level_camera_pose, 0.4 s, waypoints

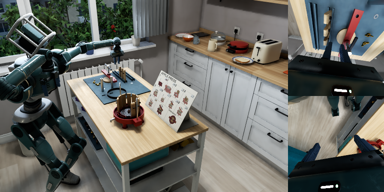R -533 640 1224, -1 100 0, 26 0 97, 110. L -254 806 2055, -8 98 16, -88 0 -47, 25. Base. Camera 1000, 0 49 87, 100 1 0
R367660556499600500526500597110 L437701764492598516412500453025 B500500500

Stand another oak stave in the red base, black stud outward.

R367660556500600500527500596110 L442707777491598515413500450025
